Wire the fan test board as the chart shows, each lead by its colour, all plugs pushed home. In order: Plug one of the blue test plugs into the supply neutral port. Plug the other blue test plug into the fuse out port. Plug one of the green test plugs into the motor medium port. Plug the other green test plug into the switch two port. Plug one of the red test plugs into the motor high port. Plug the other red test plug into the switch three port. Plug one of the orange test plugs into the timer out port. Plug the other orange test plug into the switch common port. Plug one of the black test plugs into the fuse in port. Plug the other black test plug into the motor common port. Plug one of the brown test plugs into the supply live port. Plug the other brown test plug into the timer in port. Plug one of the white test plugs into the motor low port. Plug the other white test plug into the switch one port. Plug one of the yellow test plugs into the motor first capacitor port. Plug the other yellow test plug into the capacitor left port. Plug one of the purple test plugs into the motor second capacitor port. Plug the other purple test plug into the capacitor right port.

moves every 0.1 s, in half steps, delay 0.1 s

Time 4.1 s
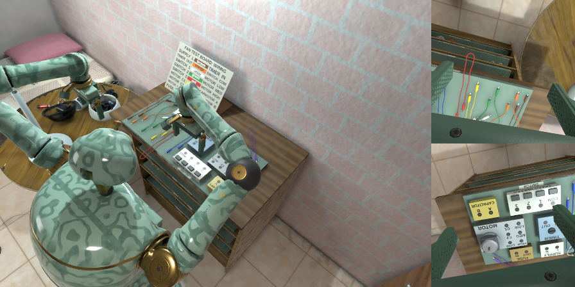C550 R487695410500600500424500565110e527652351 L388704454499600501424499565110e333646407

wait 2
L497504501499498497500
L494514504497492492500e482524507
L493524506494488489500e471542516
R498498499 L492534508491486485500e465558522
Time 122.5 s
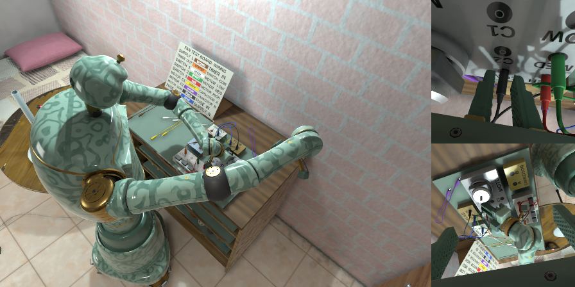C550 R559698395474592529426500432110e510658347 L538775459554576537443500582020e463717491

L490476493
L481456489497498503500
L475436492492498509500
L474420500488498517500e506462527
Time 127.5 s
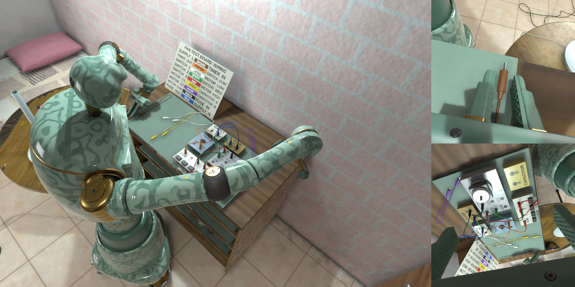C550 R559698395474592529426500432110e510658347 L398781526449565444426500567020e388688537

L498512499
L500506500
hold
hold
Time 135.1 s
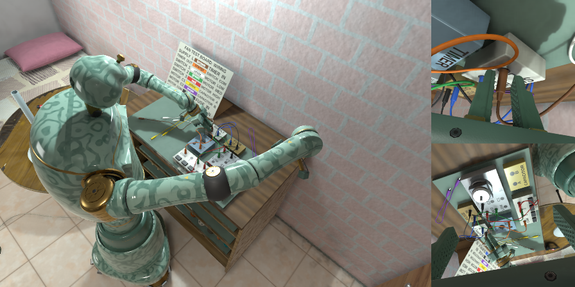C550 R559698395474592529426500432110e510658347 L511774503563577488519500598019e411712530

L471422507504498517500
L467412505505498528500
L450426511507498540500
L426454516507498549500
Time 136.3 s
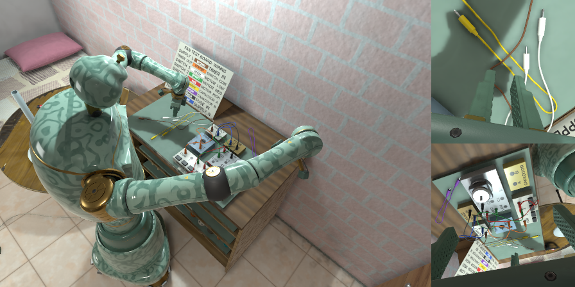C550 R559698395474592529426500432110e510658347 L459762515481598502511500599019e404693537

L370524529507496560500
L374524529505496559500
L389534524505496554500
L413542519504498547500
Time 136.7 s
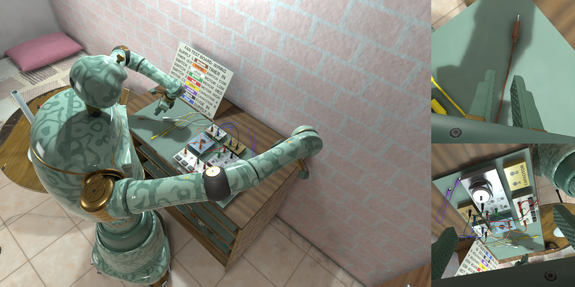C550 R559698395474592529426500432110e510658347 L433767521443582505508500600019e401693537

L444542513503498534500
L472534505502498520500
L488522502502500510500
hold
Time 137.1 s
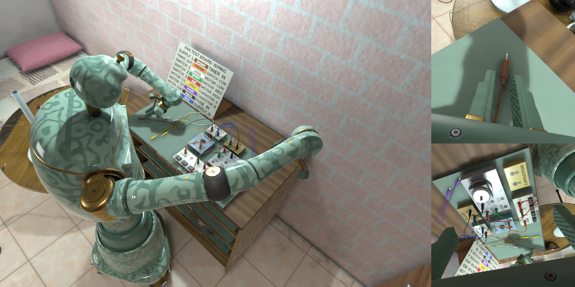C550 R559698395474592529426500432110e510658347 L420775524424565505506500600019e404699536

hold
L500500500500500500500
hold
hold
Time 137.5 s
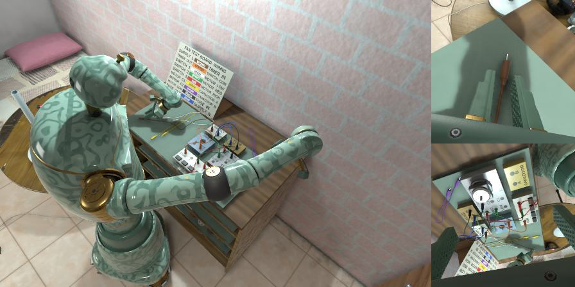C550 R559698395474592529426500432110e510658347 L420777524423564505506499600019e405700535

L494502499
L484506502
L474514504
L467520505
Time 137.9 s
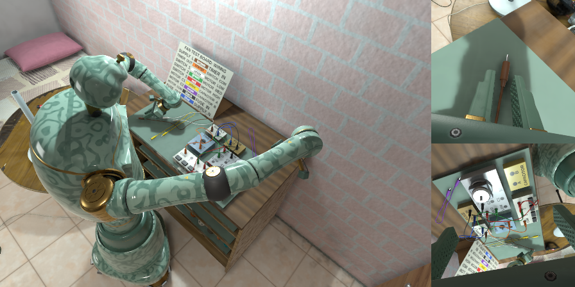C550 R559698395474592529426500432110e510658347 L419777525423564505506499600019e404700535

L470522504
L480522502
L491518501
L497512501
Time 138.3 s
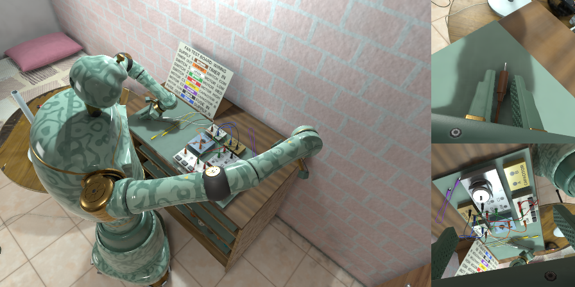C550 R559698395474592529426500432110e510658347 L413782525423564505506499600019e402701535

L500506500
hold
hold
L498500499500500500480
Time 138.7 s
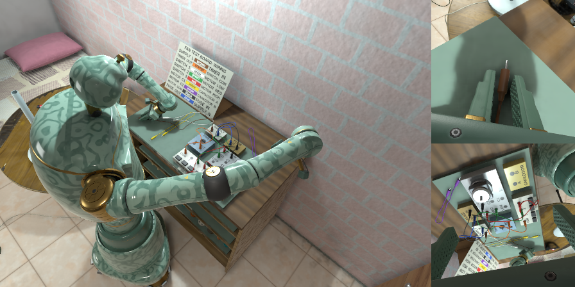C550 R559698395474592529426500432110e510658347 L413784526423564505506499600019e402702535

hold
hold
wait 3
L500488500
L503474499499502497500
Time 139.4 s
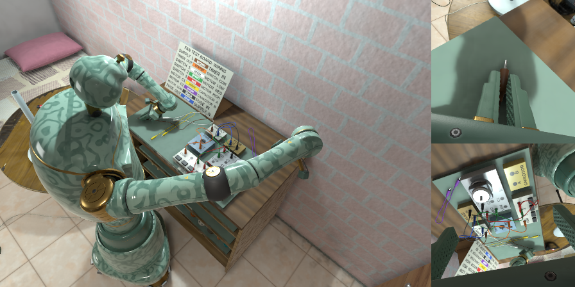C550 R559698395474592529426500432110e510658347 L413784525423564505506500600009e402702535

L509448493498504488500
L522428485498508480500
L542422474496512470500
L562428463495516461500
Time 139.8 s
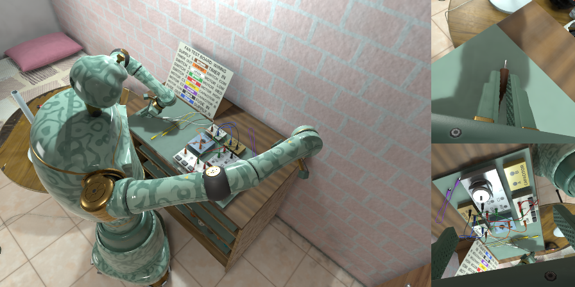C550 R559698395474592529426500432110e510658347 L415774524429570507510500600009e398695537

L584444451492520453500
L603458442488522447500
L614468438486522446500
L618468438484522445500
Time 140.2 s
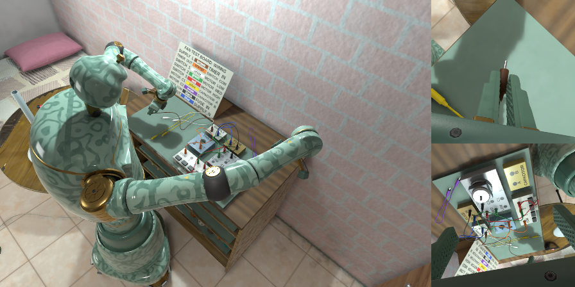C550 R559698395474592529426500432110e510658347 L431762515456589511523500597009e395688537

L619468436480522446500
L618466433478524445500
L617466431475524446500
L614464427475522448500
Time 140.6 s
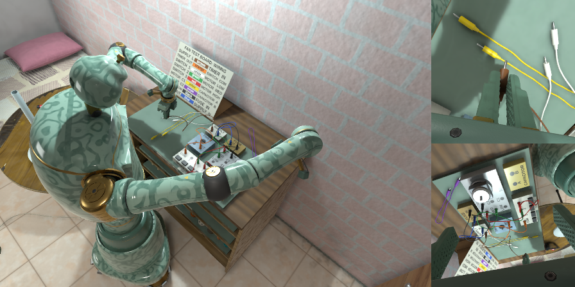C550 R559698395474592529426500432110e510658347 L455756502493600503539500592009e399690538

L610466426472522449500
L606474426470522448500
L589496436470522452500
L568522449472520458500e500522496
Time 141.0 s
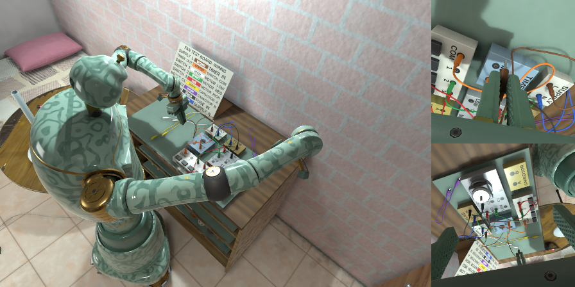C550 R559698395474592529426500432110e510658347 L478750487527595483553500585009e404694537

L544550464476516466500
L524568480480512472500
L510568491486508481500
L503558497491504490500
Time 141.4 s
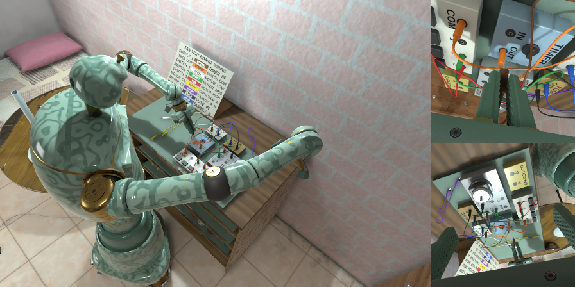C550 R559698395474592529426500432110e510658347 L489758479546581463563500577009e404699536

L501542498495502496500
L500526500
hold
hold
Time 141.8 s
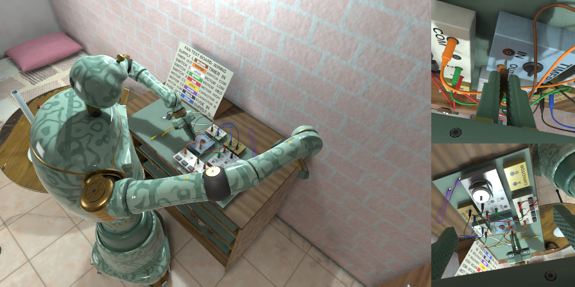C550 R559698395474592529426500432110e510658347 L489767478549577458565500576009e403703534

hold
L500502500
L501506498
L501510498
L500512500
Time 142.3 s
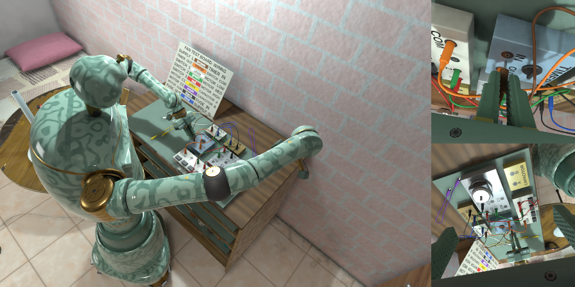C550 R559698395474592529426500432110e510658347 L489768478549577458565500576009e403704534

L500512500
L498510499
L498510499
L498512499
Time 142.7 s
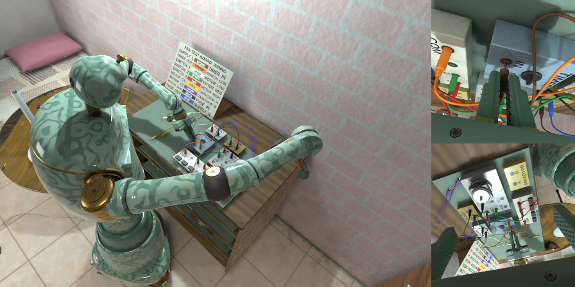C550 R559698395474592529426500432110e510658347 L490771478549577459565500576009e404705534

L498514499
L498518499
L498518499
L498520499
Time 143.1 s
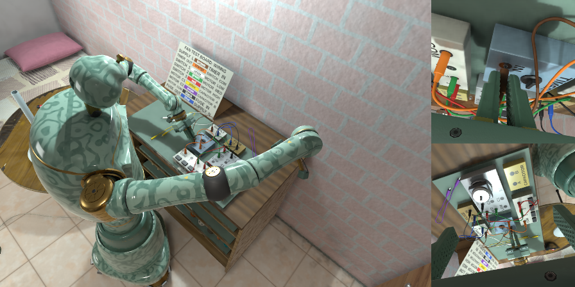C550 R559698395474592529426500432110e510658347 L490772478549576458565499576009e403706534

L498524499
L498528499
L498530499
L500500500500500500500
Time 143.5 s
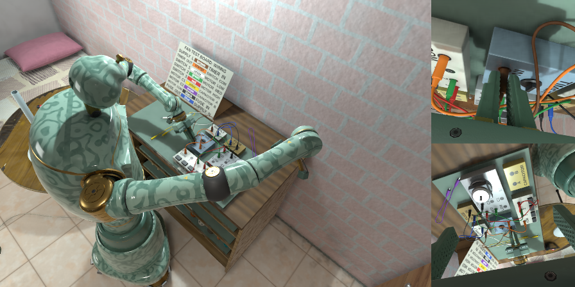C550 R559698395474592529426500432110e510659347 L490774478550576458565499576010e403707533

L500500500503500503500
R502500501 L500500500
hold
hold
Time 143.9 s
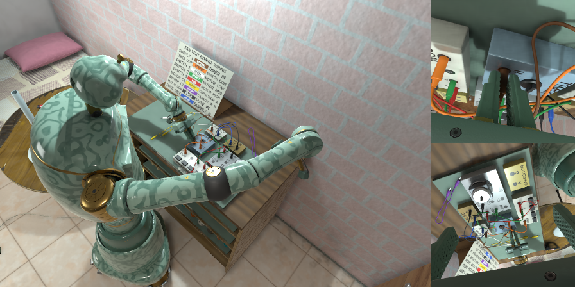C550 R559699395474592529426500432110e510659347 L490774478549576458565499576009e404707533

hold
hold
L498500499500500500510
L498500499501500503500
hold
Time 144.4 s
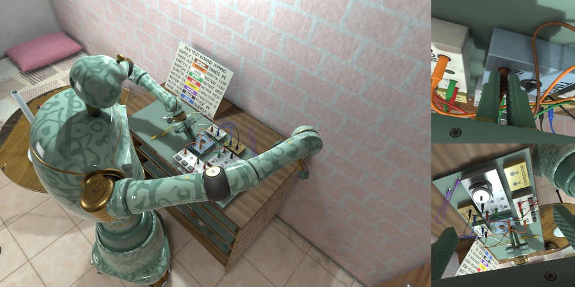C550 R559698395474592529426500432110e510659347 L490774478549576458565499576015e404707533

L500498500500500500500
L498498499
L495490502
L491478507
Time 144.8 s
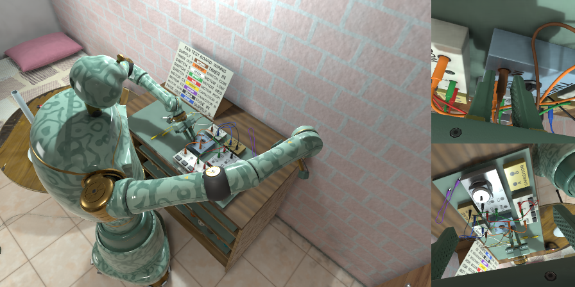C550 R559698395474592529426500432110e510659347 L490774479549577459565499576019e404707533

L485456515503498503500
L479436519507494509500
L479420524514488517500
L477418527520482528500
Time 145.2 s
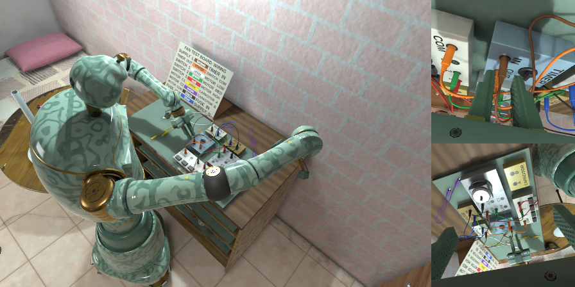C550 R559698395474592529426500432110e510659347 L487765481547579461564500577019e401700535

L471440542526476540500
L461472560531472548500
L453506573531468555500
L449528583530466561500
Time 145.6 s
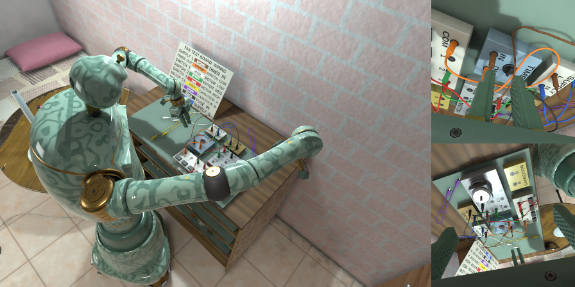C550 R559699395474592529426500432110e510659347 L480753490530594483550500587019e404695537

L446536586526466566500
L444538585524466567500
L442536584519466567500
L444534580515466567500
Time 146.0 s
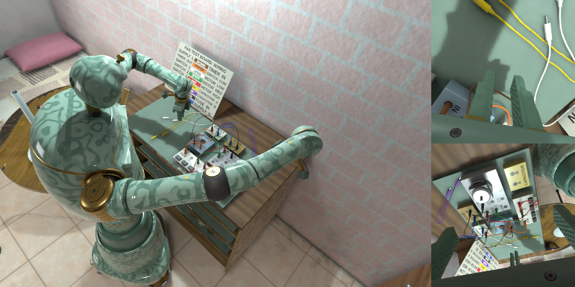C550 R559699395474592529426500432110e510659347 L469760507488599503527500596019e412696536

L444534578510466568500
L448536571506466566500
L457540560503470558500
L467546547501476548500
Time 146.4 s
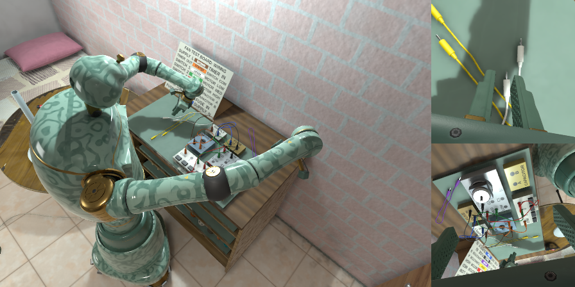C550 R559698395474592529426500432110e510659347 L458767523443582501502501600019e423699533

L479542528501486533500
L487534514500492520500
L494518504
L497506501
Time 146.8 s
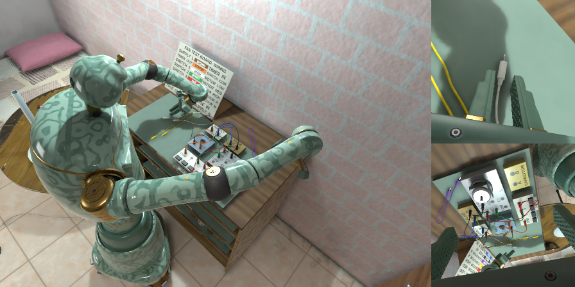C550 R559699395474592529426500432110e510659347 L454775530424565492490500599019e433705527

hold
hold
L492506499
L482512497
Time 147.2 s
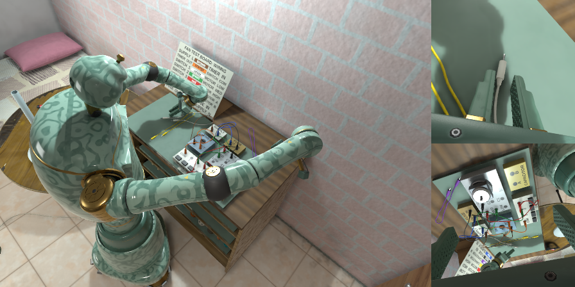C550 R559698395474592529426500432110e510659347 L453776530424565492489499599019e433706527

L471518496
L467522495500502500500
L474524495
L485522496
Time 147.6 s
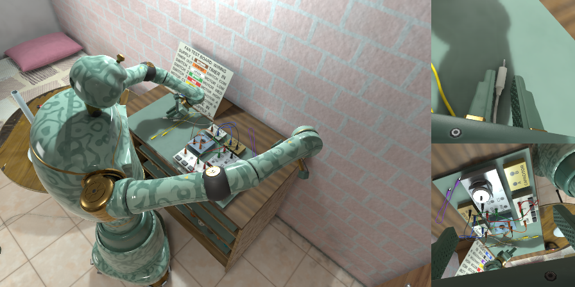C550 R559698395474592529426500432110e510659347 L449780530424564493490499600019e429707528

L493518497
L498512499
hold
hold
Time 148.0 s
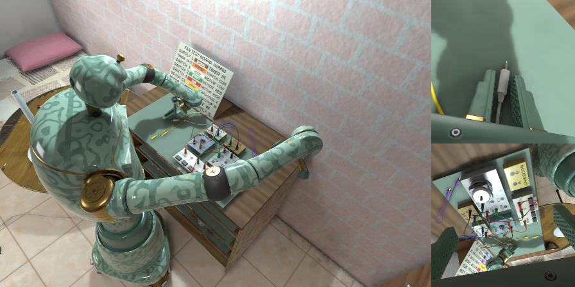C550 R559699395474592529426500432110e510659347 L447784529424564493491499600019e429709527

hold
L500500500500500500480
hold
hold
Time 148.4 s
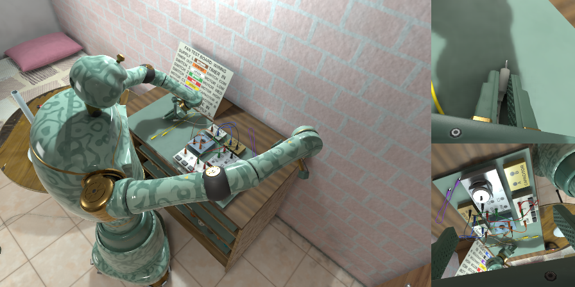C550 R559698395474592529426500432110e510659347 L447784529424564493490499600009e429709527

hold
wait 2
L498488499501500498500
L499474497
L506450492499502491500
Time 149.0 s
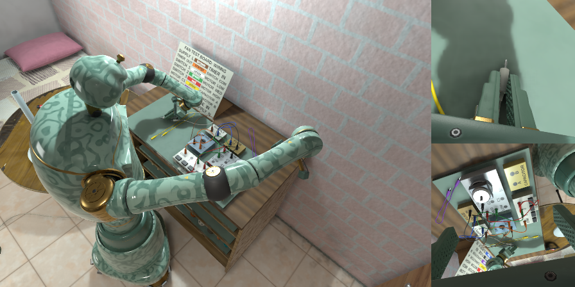C550 R559699395474592529426500432110e510659347 L447782529424565493491499600009e428709528

L514430482501504483500
L527420468503504473500
L538424451501504468500
L554434436501506463500
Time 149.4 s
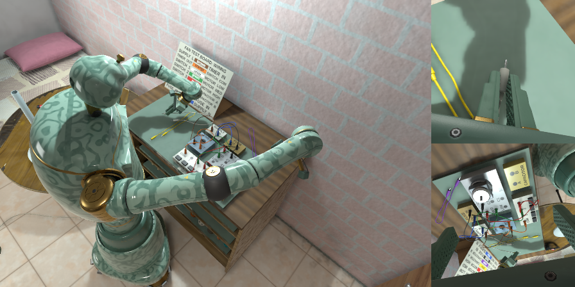C550 R559698395474592529426500432110e510659347 L451769524435576496493499600009e422700533

L563446425501508461500
L571454417500508459500e507496499
L572456413498506458500
L572458413498506458500
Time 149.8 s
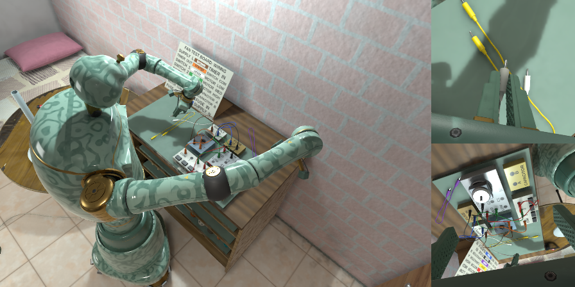C550 R559699395474592529426500432110e510659347 L464758508459591500499499600009e421695534

L574458414498506458500
L575462412498508458500
L576468411498508458500
L578480410497508455500
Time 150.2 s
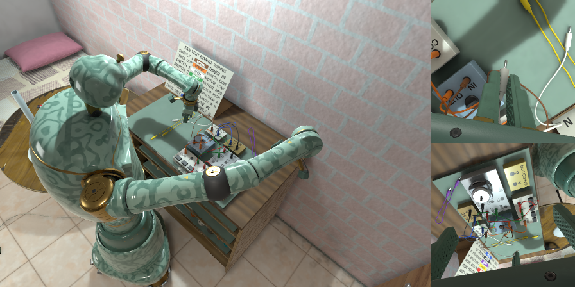C550 R559699395474592529426500432110e510658347 L479750490487599502504499600009e428695532

L582490407496508453500
L580496406495508452500
L580500406494508454500e542554459
L579502408494508454500
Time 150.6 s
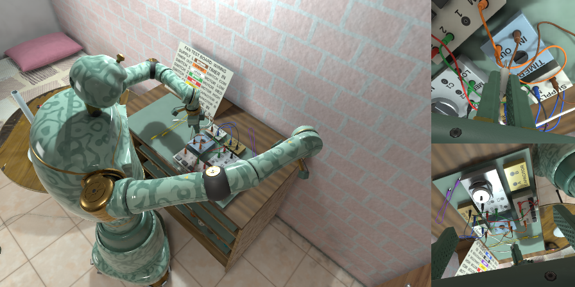C550 R559699395474592529426500432110e510658347 L496748471520598499510499600009e438701526

L576506411494508454500
L562520427495508456500
L546540444495506461500
L528560466495506465500
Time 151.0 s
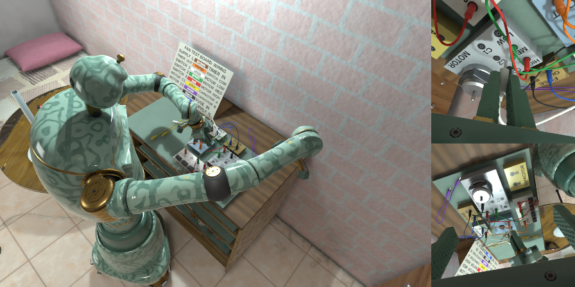C550 R559699395474592529426500432110e510659347 L511751454548588494515499599009e444713517

L514572482495506472500
L507568494498504480500
L503556499498502488500
L498540499
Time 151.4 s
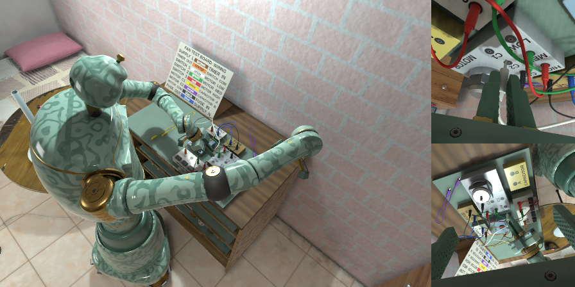C550 R559698395474592529426500432110e510659347 L514763451562577489518499598009e437724513

L497526501501500498500
hold
L498504499
hold
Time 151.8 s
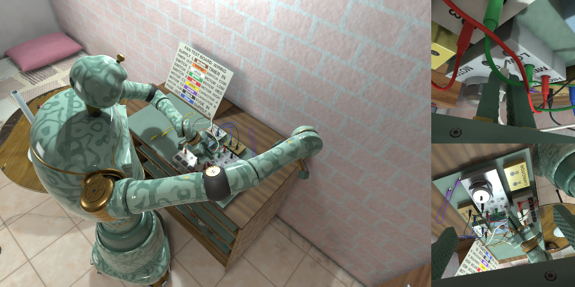C550 R559698395474592529426500432110e510659347 L514768451563577489518499598009e435727513

hold
L499500502
L501504503
L501508503
L501510503
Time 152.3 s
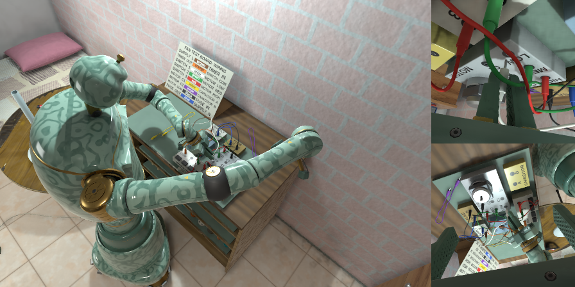C550 R559699395474592529426500432110e510659347 L514769451563577489518499598009e435727513

L499510502
L499512502
L498512499
L498512499
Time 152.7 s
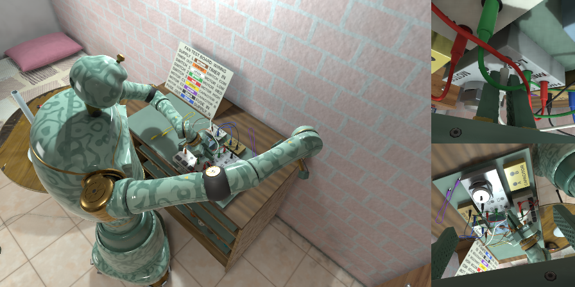C550 R559699395474592529426500432110e510659347 L515771451563577489518499598009e434728512

L498512499
L497516501
L497518501
L497518501
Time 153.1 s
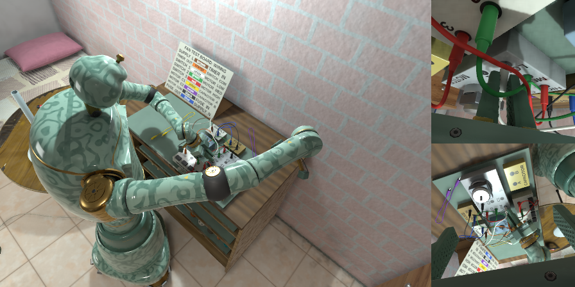C550 R559698395474592529426500432110e510659347 L515773451564576489518499598009e434728512

L498522499
L498526499
L497528501
L497526501
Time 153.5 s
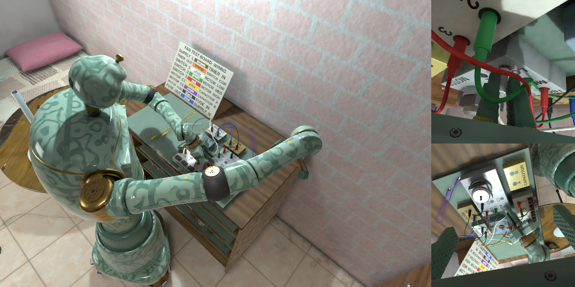C550 R559698395474592529426500432110e510659347 L515774451565575489518498598009e433729512

L500500500499500502500
L500500500500500504500
hold
hold
